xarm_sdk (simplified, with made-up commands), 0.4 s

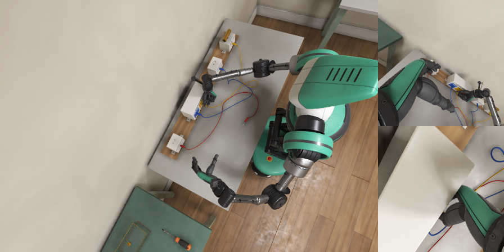R 612 -26 58, 16 72 -67, -25 -63 -73, 7, tips 14 39 122, 24 61 125, 6 60 125, -10 43 56, -22 42 51. L 477 362 360, 21 -91 -36, -92 -31 25, 96, tips 15 12 123, 21 -106 124, 4 -106 125, -13 -107 122, -28 -104 102. Base. Camera 309 477 1402, 26 -23 -94, -95 -26 -20
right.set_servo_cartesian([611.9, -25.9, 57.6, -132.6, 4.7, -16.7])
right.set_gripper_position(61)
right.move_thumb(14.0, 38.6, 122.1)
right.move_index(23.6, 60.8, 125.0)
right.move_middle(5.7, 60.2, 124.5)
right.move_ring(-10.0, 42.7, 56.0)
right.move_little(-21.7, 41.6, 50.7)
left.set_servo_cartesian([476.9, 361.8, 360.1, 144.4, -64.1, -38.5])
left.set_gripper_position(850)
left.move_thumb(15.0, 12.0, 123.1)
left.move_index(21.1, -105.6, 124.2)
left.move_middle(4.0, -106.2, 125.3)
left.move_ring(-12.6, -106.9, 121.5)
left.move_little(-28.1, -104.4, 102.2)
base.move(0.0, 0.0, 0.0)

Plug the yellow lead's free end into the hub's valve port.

right.set_servo_cartesian([623.4, -28.1, 61.2, -132.5, 4.5, -16.8])
right.set_gripper_position(0)
right.move_thumb(18.4, 55.3, 116.2)
right.move_index(22.4, 50.1, 121.1)
right.move_middle(5.2, 50.3, 120.6)
right.move_ring(-10.1, 42.9, 55.8)
right.move_little(-21.0, 40.8, 51.3)
left.set_servo_cartesian([478.0, 361.8, 359.6, 144.4, -64.1, -38.4])
base.move(0.2, 0.1, 0.0)
